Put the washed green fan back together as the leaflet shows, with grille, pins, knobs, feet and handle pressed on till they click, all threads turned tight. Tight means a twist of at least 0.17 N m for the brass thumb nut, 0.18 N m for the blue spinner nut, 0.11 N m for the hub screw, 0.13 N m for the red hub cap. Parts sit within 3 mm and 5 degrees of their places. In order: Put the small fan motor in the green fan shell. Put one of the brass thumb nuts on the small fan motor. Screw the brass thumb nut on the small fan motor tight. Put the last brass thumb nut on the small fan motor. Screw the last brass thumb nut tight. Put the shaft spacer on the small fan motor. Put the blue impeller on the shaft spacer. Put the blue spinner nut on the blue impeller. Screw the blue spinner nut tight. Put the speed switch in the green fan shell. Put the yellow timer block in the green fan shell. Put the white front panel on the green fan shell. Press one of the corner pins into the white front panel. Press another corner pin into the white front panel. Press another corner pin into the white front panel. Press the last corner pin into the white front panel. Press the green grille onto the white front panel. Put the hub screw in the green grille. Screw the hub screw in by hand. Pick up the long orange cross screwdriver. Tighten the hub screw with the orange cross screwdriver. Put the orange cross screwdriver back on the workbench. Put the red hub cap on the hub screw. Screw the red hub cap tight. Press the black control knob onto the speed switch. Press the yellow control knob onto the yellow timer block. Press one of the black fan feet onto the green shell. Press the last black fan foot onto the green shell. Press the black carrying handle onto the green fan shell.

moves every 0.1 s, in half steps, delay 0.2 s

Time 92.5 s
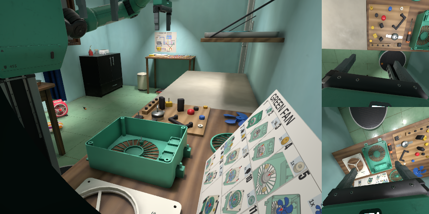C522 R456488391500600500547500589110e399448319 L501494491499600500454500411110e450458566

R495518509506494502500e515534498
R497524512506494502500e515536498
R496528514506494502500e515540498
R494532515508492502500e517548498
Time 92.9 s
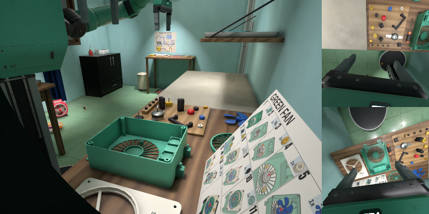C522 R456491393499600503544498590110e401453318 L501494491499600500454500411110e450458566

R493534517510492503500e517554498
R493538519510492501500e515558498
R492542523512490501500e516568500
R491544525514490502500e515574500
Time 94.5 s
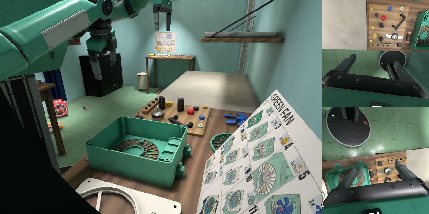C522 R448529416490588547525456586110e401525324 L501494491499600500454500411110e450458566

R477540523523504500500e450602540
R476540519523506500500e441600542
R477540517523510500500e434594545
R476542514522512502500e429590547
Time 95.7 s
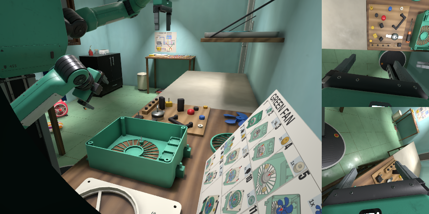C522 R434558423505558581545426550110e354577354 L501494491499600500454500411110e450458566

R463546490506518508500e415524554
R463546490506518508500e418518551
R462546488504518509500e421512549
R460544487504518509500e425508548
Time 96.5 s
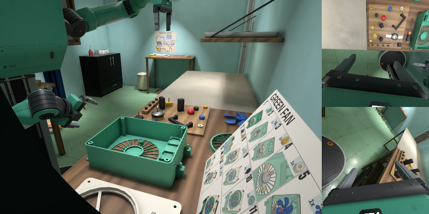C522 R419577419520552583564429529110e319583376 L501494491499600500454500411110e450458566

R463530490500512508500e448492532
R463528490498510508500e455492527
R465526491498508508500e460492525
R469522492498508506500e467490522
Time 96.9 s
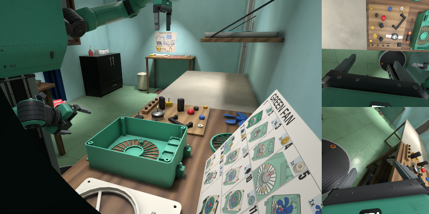C522 R410586417525554580572435522110e307581383 L501494491499600500454500411110e450458566

R474518495498506506500e472490519
R478514496498504506500e479492515
R483510495499504504500e485494510
R488506497e490498506
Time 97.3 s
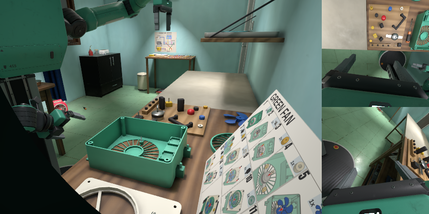C522 R405590416526556579576438519110e300579387 L501494491499600500454500411110e450458566

R492502498e495500503
hold
hold
hold
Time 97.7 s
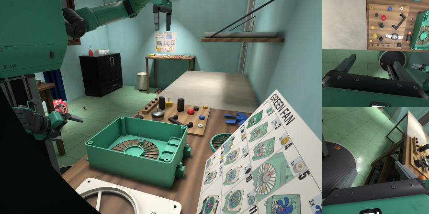C522 R403591415526556578577439518110e299579388 L501494491499600500454500411110e450458566

hold
hold
R496498499
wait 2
L495514488500500500466
L494534476e514514493
L492558461500498500500e520514489
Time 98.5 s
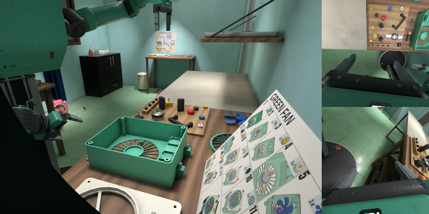C522 R403591415526556578577439518110e299579388 L501495490499600500454500411095e450458565

L488576451500496500500
L488586445501496498500e529512475
L486588443
L486590443498498499500
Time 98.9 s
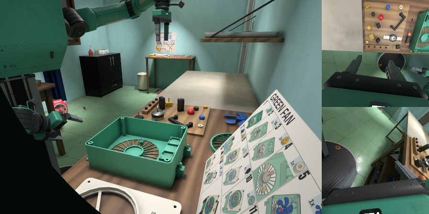C522 R403591415526556578577439518110e298579388 L500510481499600501456500410076e456460562

L488588443498496499500
L489588441e539516461
L487590441498498499500
L487590441498496499500
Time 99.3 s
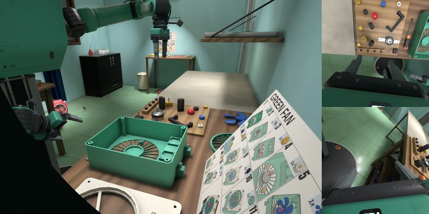C522 R403591415526557578577439518110e298579388 L498530469499600501457500410076e464463554

L488590443
L488588443501496498500
L488590443e543520433
L489592449498498499500e538522436
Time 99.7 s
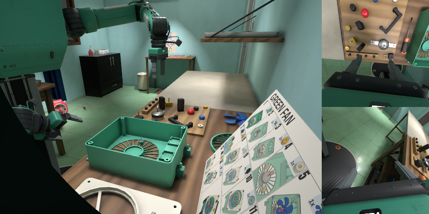C522 R403591415526557578577439518110e298579388 L496550457500600501460501408076e473466541

L492592461498498499500
L494580476e522542462
L497560489e512550485
Re504504499 L497532497
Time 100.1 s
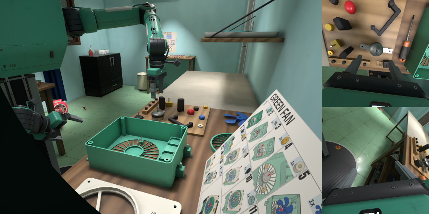C522 R403591415526556578577439518110e298578388 L494569448499600501461500408076e480473530

L498512499
hold
R498496499500500500500
hold
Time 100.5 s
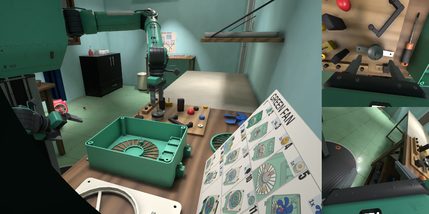C522 R403591415526556578577439518110e298579388 L494574448500600500461500408076e480478530

R498500499
hold
hold
hold
L496496499
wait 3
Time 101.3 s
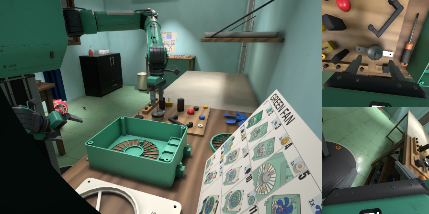C522 R403591415526557578577439518110e298579388 L494574448500600500461500408076e480478530

L498510501
L498522501
R498498499 L498538501e506514487
L498548499e508516484
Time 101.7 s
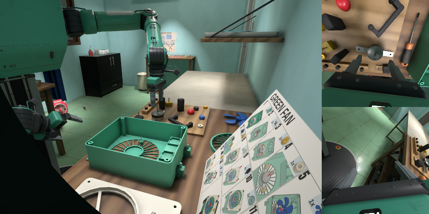C522 R403591415526557578577439518110e298579388 L494576448500600500461500408076e480479529

Re502500501 L498554499e507524483
L498552499499498498500e508524484
L498542501
L500522500
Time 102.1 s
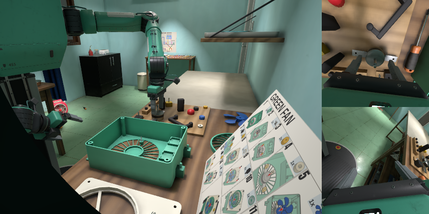C522 R403591415526557578577439518110e298579388 L494588448500600500461500408076e482484526

L498512501
hold
hold
L496498499500500500460
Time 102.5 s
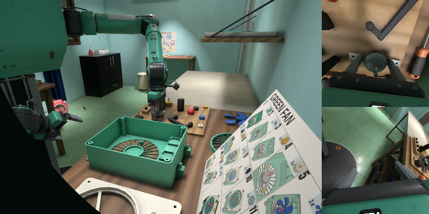C522 R403591415526557578577439518110e298579388 L494591448501600500462500408076e482485525

L496498499500500500460
L498498499500500500460
L498498499500500500490
L498498499500500500490
L498498499500500500490
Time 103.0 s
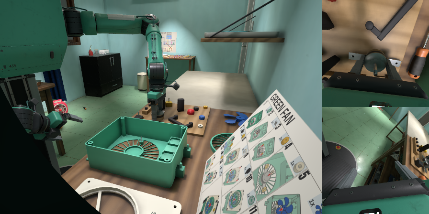C522 R403591415526557578577439518110e298579388 L494591448500600500462500408059e482485525

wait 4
L498480499
L499458498
L496428491
L491410479e499460498
L482420450e509462467
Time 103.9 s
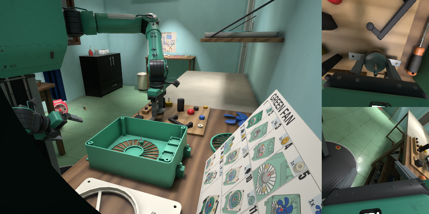C522 R403591415526557578577439518110e298579388 L494584448500600500462500408059e481482527

L473444422e519476437
L469466405502498501500e524488419
L469478401500496500500e522494411
L464488401e517498403
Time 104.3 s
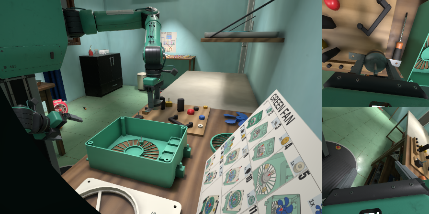C522 R403591415526557578577439518110e299579388 L490572433500600500462500407059e484476517

L467486400498498499500
L467486400500498500500
L467486400500496500500
L467486400e499502404
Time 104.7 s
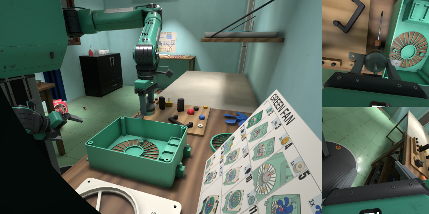C522 R403591415526557578577439518110e298579388 L483570412500600500464500407059e487476496

L466488402498498499500e493504401
L468496402499498498500e489512402
L468512409498496499500e485518409
L478544434
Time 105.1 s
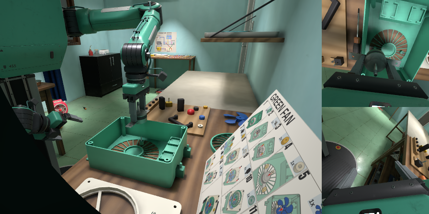C522 R403591415526557578577439518110e298578388 L477569391500600500466501406059e486478476

L487572463
L495574486
L498558499
L501530504501500498500
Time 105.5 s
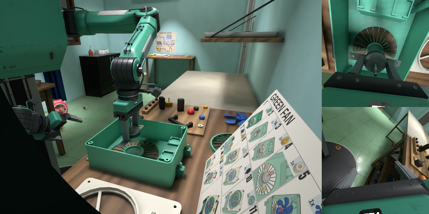C522 R403591415526557578577439518110e298579388 L473582380500600500467500405059e484487464

L499510504
hold
hold
hold
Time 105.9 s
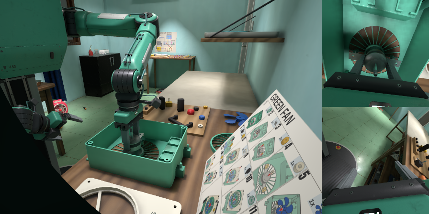C522 R403591415526557578577439518110e298579388 L473586381501600500467501405059e483490463

hold
hold
L499496502
L501496504
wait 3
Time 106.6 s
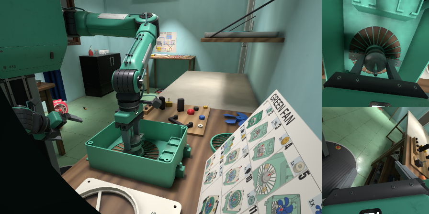C522 R403591415526557578577439518110e298579388 L474587381501600500467501405059e483490464

hold
L498498501
L498502501498500501500
hold
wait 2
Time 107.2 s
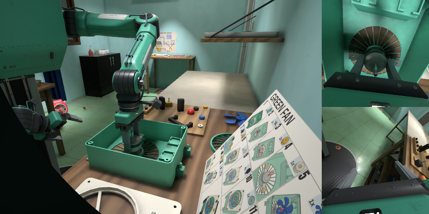C522 R403591415526557578577439518110e298579388 L474587381500600499467499405059e484491464

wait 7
L499498502
L499504502e498500493
L498506501
L498506499
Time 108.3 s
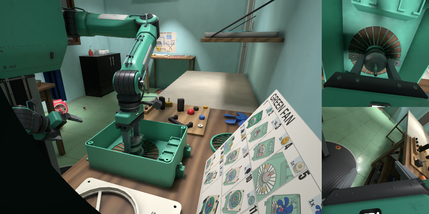C522 R403591415526557578577439518110e298579388 L474588381500600500467500405059e483491464

L498508501
L498508501
L498508501
L498506501
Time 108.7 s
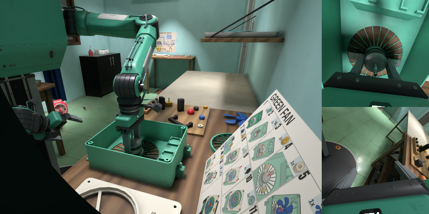C522 R403591415526557578577439518110e298578388 L474591381500600499467499405059e483492463

L498506501
L498508501
L498508499
L498500499
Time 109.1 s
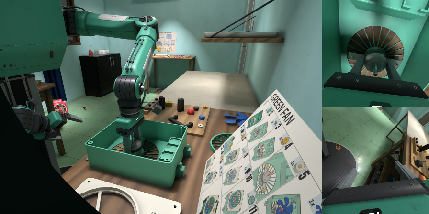C522 R403591415526557578577439518110e298578388 L474593381500600499467499405059e483494463

L498496501
L498496501500500500500
hold
hold
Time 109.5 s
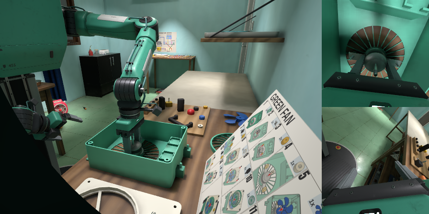C522 R403591415526557578577439518110e298578388 L474593381500600500467500405059e483494463

hold
hold
L498498499500500500510
hold
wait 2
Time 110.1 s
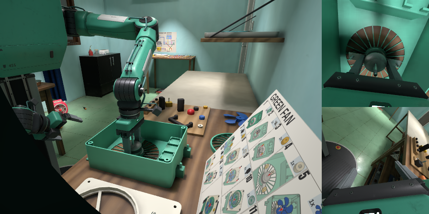C522 R403591415526557578577439518110e298578388 L474593381500600500467500405069e483494463

L499492502
L499474502
L499448504
L499422510
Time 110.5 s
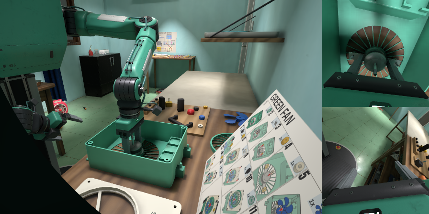C522 R403591415526557578577439518110e298578388 L474590381500600500468500405069e483493463

L503414526500500500471e512444532
L512430557
L519456584
L523480601
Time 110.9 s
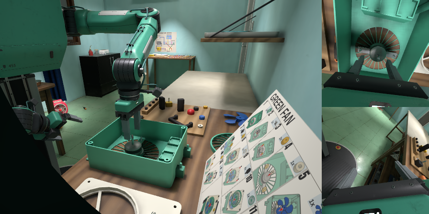C522 R403591415526556578577439518110e298579388 L475575387501600500467500405041e486482472

L524494606e508486593
L524498606502500501500e503486596
L522498605e498490599
L522500605e493494597
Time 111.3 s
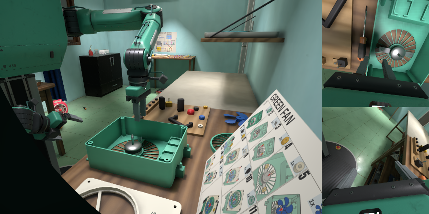C522 R403591415526557578577439518110e298578388 L480573409500600500467500405040e488478493

L524498606e487492602
L522498605e481496601
L522498603e477496595
L522500603e471502594
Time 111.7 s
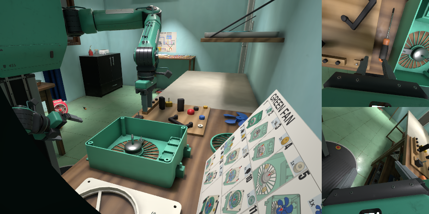C522 R403590415526557578577439518110e298578388 L485573432500600500467500405040e485477515

L522496603e464500596
Re502500499 L522498605e461500593
L522498605e455502590
L522498603e449512590
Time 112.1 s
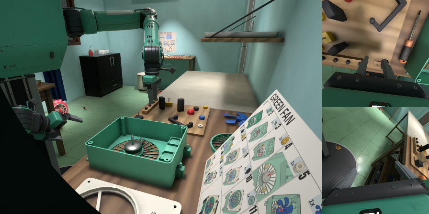C522 R403590415526557578577439518110e298579388 L491573457500600500468500405040e477477536

L522498603e443526588
L522496603
L522498605
L522500603
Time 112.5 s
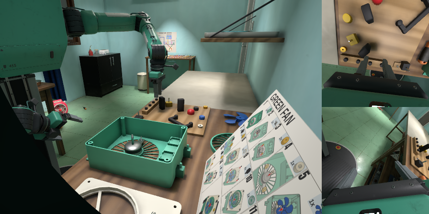C522 R403591415526557578577439518110e298578388 L496573479500600500467500405040e465480556

L521508599
L518530588
L513550568
L509556536
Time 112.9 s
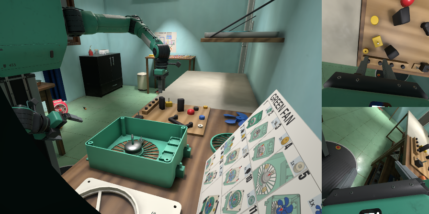C522 R403591415526557578577439518110e298578388 L500576498500600500467500405040e453483568

L503548513
L498526499
L496506499
L496498499
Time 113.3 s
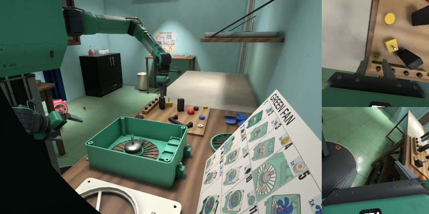C522 R403591415526557578577439518110e298578388 L501586503500600500468500405040e453485567

hold
hold
hold
hold
hold
